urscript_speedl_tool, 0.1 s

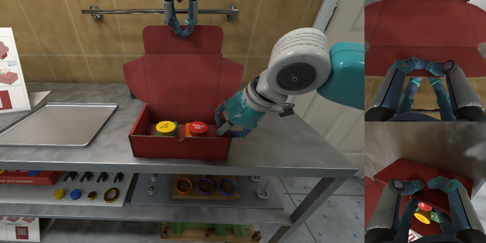R 111 237 317, -23 86 45, -70 17 -69, 12, tips 0 -12 122, 14 0 123, 0 14 122, -13 0 122. L -1 26 427, 2 91 42, -72 30 -62, 2, tips 0 7 122, 10 0 123, 0 -8 123, -9 0 123. Base. Head 1 34. Camera 1056, 0 57 82, 100 0 0

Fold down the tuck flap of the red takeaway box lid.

speedl(in_tool([0.000, 0.000, 0.000, 0.00, 0.00, 0.00]), a=5) # right
rq_move(255) # right
set_thumb([0.000, 0.020, -0.015]) # right
set_index([-0.025, 0.000, -0.030]) # right
set_middle([0.000, -0.025, -0.025]) # right
set_ring([0.025, 0.000, -0.025]) # right
speedl(in_tool([0.026, 0.026, 0.010, 0.50, -0.50, -0.02]), a=5) # left
rq_move(255) # left
set_thumb([0.000, 0.000, 0.000]) # left
set_index([0.000, 0.000, 0.000]) # left
set_middle([0.000, 0.000, 0.000]) # left
set_ring([0.000, 0.000, 0.000]) # left
set_base([0.000, 0.000, 0.00])
set_head([0.00, 0.00])
